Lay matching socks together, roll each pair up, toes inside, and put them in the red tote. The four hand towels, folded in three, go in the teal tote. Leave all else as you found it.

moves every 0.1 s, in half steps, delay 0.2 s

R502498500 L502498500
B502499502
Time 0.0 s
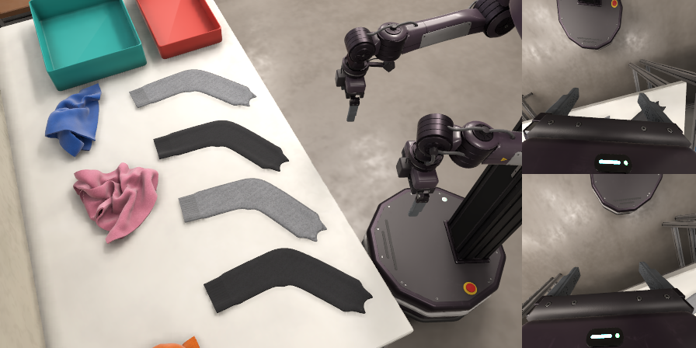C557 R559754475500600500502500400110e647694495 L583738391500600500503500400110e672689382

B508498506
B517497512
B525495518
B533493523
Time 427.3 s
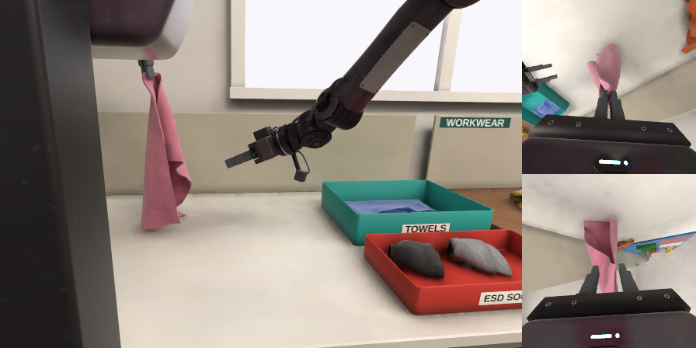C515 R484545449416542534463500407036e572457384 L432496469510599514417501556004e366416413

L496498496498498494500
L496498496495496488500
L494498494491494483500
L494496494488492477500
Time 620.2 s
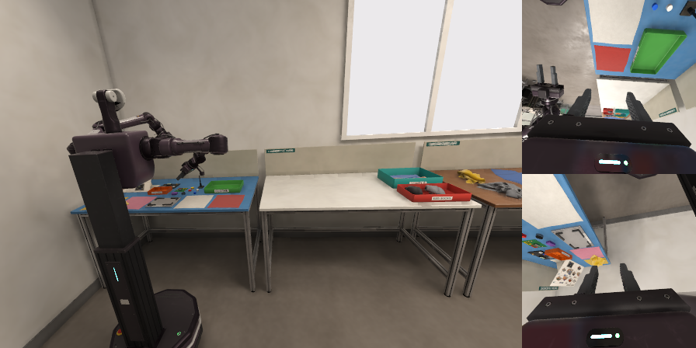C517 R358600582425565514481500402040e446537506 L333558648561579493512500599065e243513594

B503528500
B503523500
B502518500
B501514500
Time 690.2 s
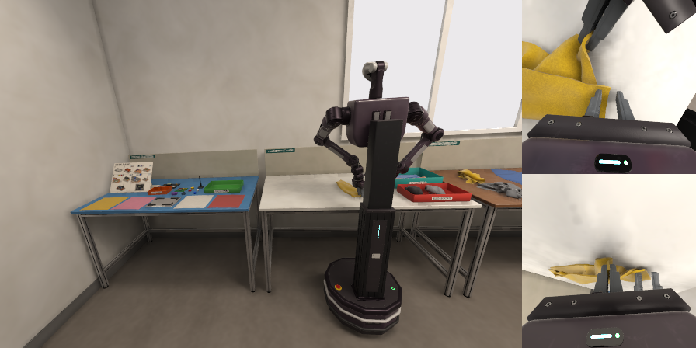C517 R707665639442571538464520409003e790554603 L689670624523597506524500403026e616558649

hold
hold
hold
hold
hold
L498502499
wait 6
L498502499500500500497
hold
hold
L498500499500500500496
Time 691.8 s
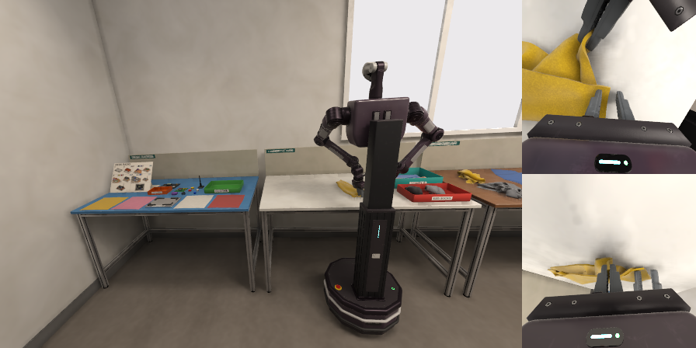C517 R707665639442571538464520409003e790554603 L690670624523597506524500403026e617558648

L497500497500500500497
hold
L497502497500500500497
hold
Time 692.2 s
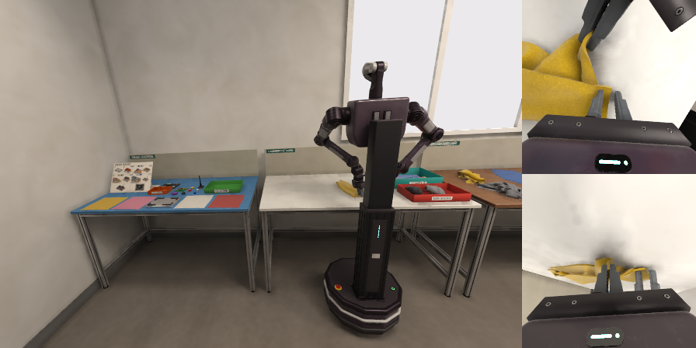C517 R707665639442571538464520409003e790554603 L689670625523597507524501403020e617558648

L497500497498500501497
hold
L497502497499500498497
hold
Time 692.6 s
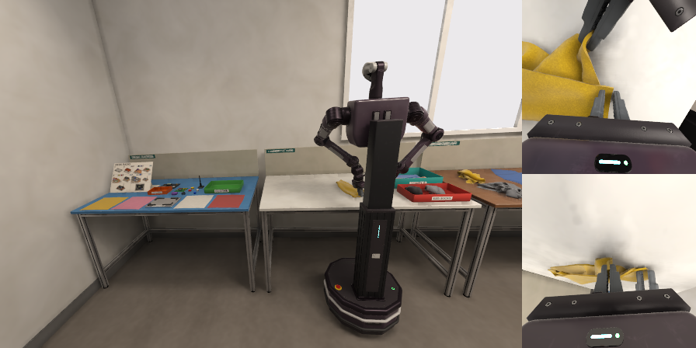C517 R707665639442571538464520409003e790554603 L690670625523597506524501403015e617558648

L497500497500500500497
hold
L496502495498500501497
hold
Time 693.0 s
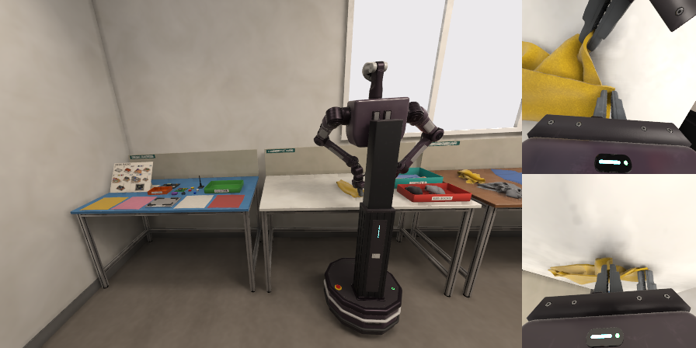C517 R707665639442571538464520409003e790554603 L690670625524597507524501403008e616558648

L497502497
hold
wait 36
R499498498500496500500 L496498495500500500526
R499498498501488502500 L496492495502500501500
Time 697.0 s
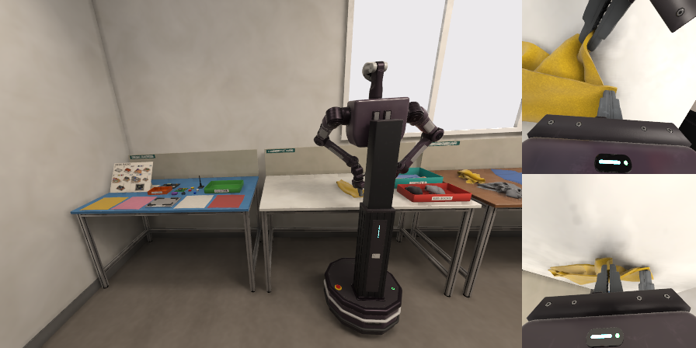C517 R707665639442571538464520409003e790554603 L690670625524597506524500403000e616558648

R500498500499480502500 L496486495
R498498501497474503500 L496482495502500501500
R498498499495470504500 L495482495503500503500
R498498499496470501500 L496484495505500503500
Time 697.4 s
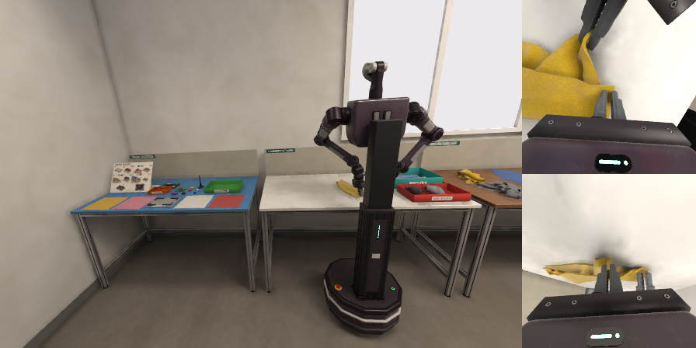C517 R707665639437571531474519405003e790552605 L689668624523597507524502403022e616558649

R498498499496470501500 L496488495505502505500
R498500499495470504500 L496492495505502509500
R498500501495470504500e485498527 L498494494506502513500
R498500501495470504500 L496494495509502516500
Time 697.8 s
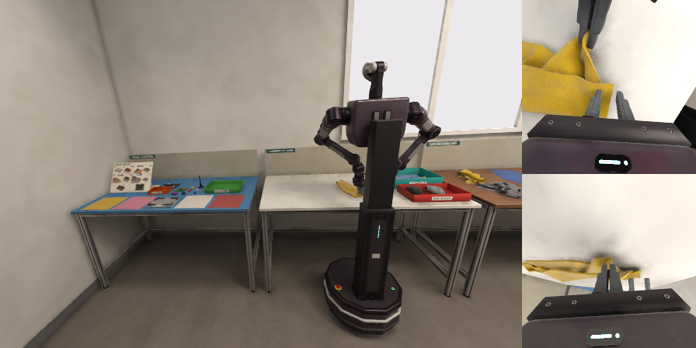C517 R707665639431570516493516402003e789550609 L689666623520597510523505403026e617557649

R497498503495470504500 L498496494509502516500
R499498502494472502500 L498498494507504517500
R499500502496478501500 L499496496506504513500
R498500501496484501500 L499498496505502509500
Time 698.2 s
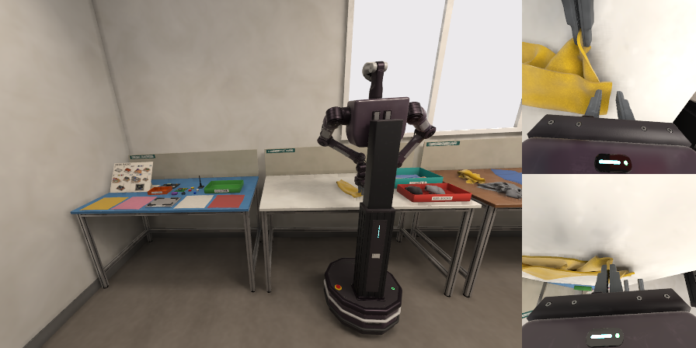C517 R707665640427568497515512402003e785550616 L689665622510598515521513403026e624560647

R498498499498490501500 L497500497504500505500
hold
hold
hold
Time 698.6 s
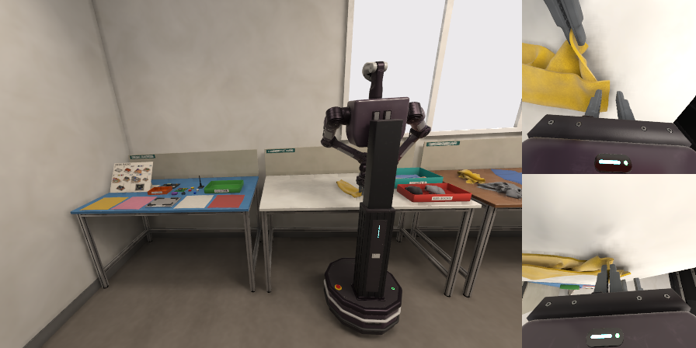C517 R707665641428568486527510404003e782550620 L689664622502598518518517403026e629562645

hold
hold
L498500501
hold
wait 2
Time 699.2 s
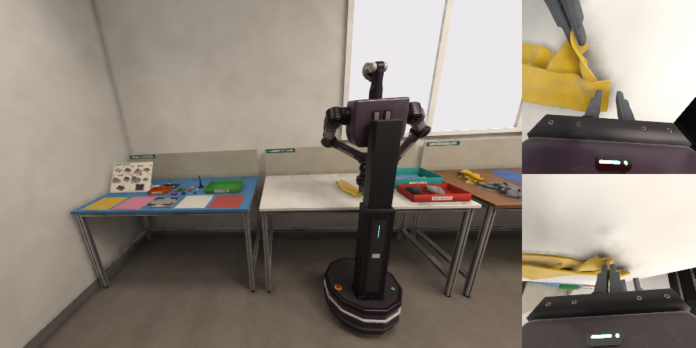C517 R707665640428568486527510404003e782550620 L689665622502598518518517403026e629562645

L502500501498494501503
L507502504496488501500
L512508505496480501500
L512512505494478502500
L505516505496486501500
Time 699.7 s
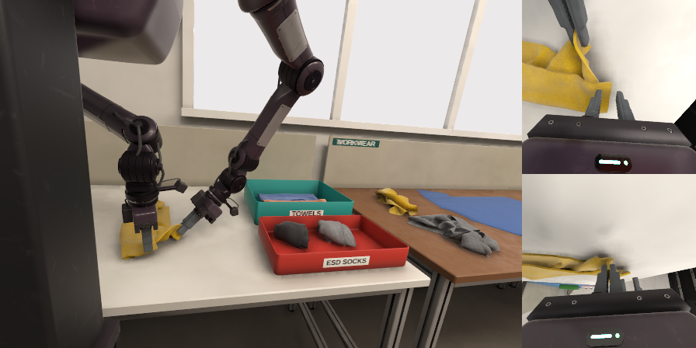C514 R447589406435568466554510416003e524473409 L436588384496599516549516415026e372485387

L500518502
L498518500
L498514498
L498508496
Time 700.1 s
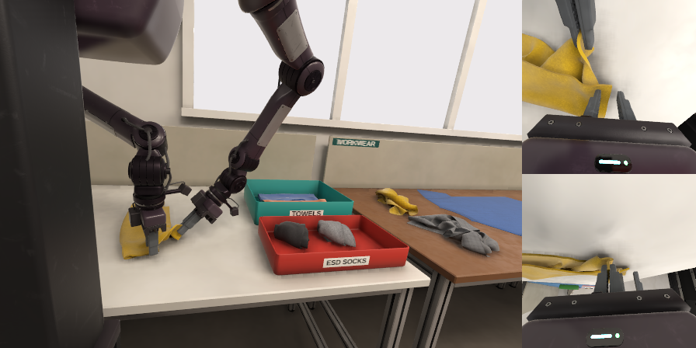C514 R447589406435568466554510416003e524473409 L437592386494599513558514420029e374488385

hold
hold
hold
hold
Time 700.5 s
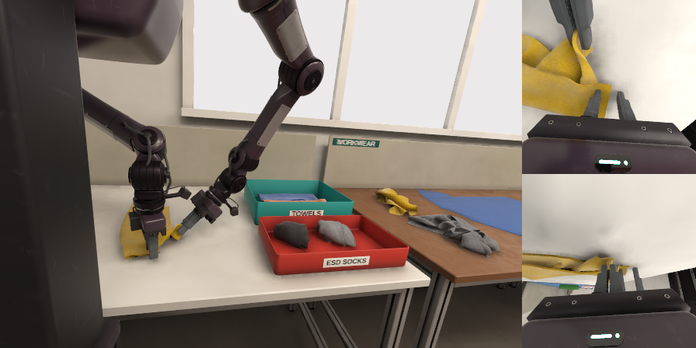C514 R447589406435568466554510416003e524473409 L437594386494599513558514420029e375488385

L498502500
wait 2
L500502498
hold
L498502496
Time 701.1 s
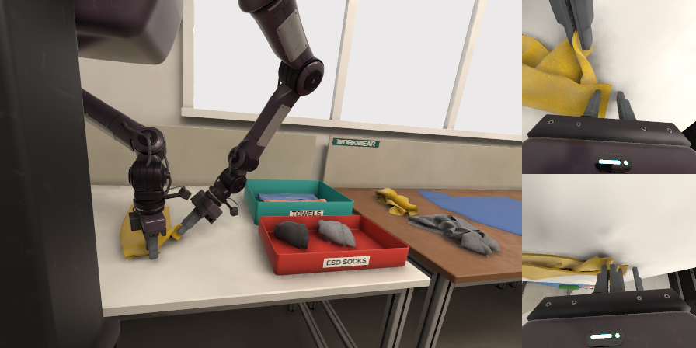C514 R447589406435568466554510416003e524473409 L437594386494599513558514420029e375488385

hold
L498502498
hold
hold
L498500498500500500497
hold
L498502498500500500496
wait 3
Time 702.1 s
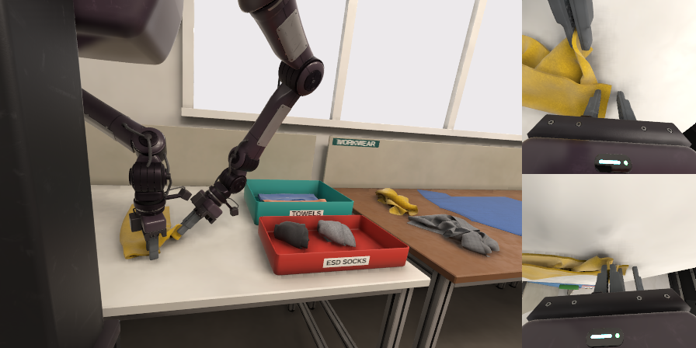C514 R447589406435568466554510416003e524473409 L437595386494599513558514420029e375489385

hold
L498500496500500500497
hold
L500502496498500498497
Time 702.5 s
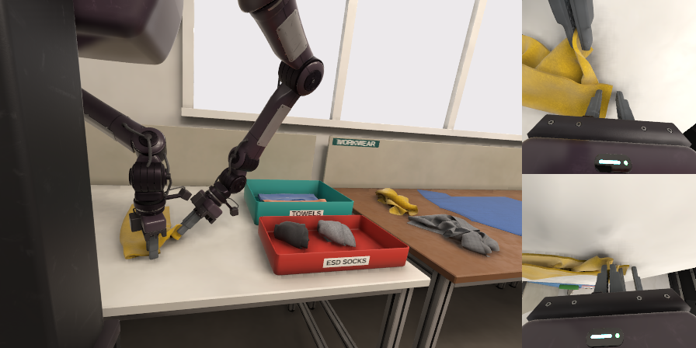C514 R447589406435568466554510416003e524473409 L437595386494599514558515420023e375488385

hold
L498502496500500500497
hold
L498504496500500500497
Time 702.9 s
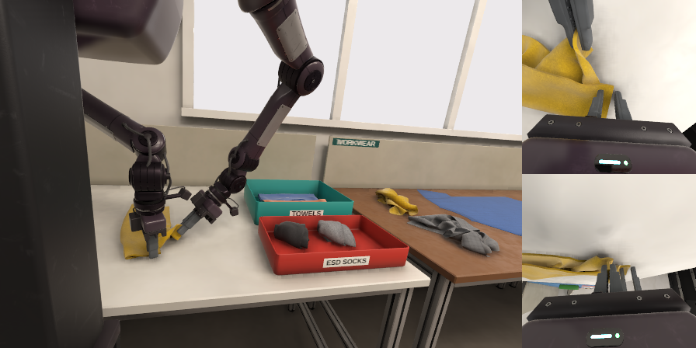C514 R447589406435568466554510416003e524473409 L437595386494599513558514420017e375488385

hold
L498502496498500498497
hold
L498504496500500500497
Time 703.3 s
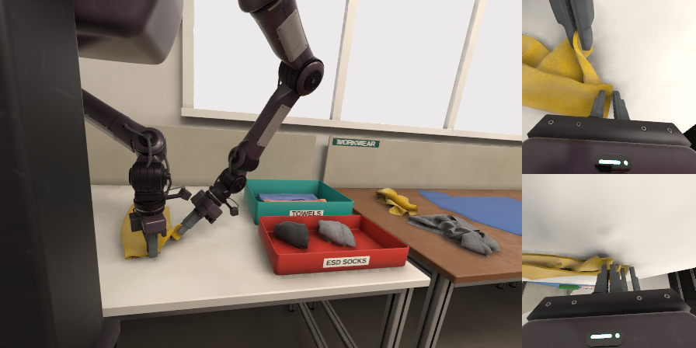C514 R447589406435568466554510416003e524473409 L437595386494599514558515420013e375488385

hold
hold
hold
L500502496
hold
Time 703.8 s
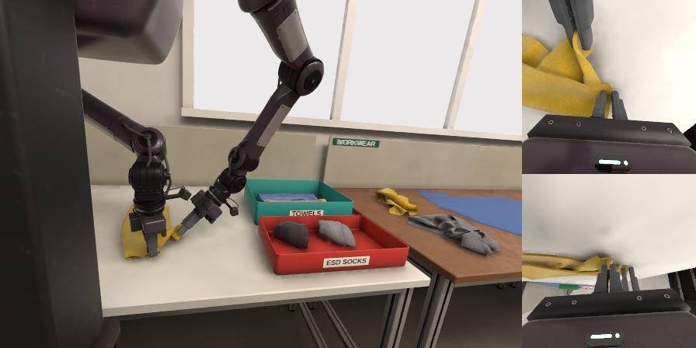C514 R447589406435568466554510416003e524473409 L437595386494599514558515420010e375488385

L498502496498500498497
hold
hold
hold
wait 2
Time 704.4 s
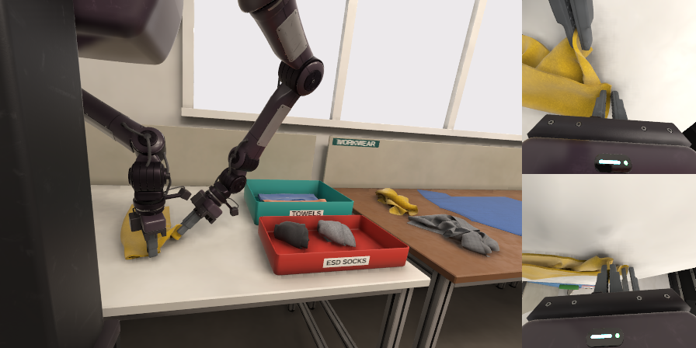C514 R447589406435568466554510416003e524473409 L437594386495599513558514420006e375488385

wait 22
L498496498
L498492498500498500500
L496486500
L496480500502498500495
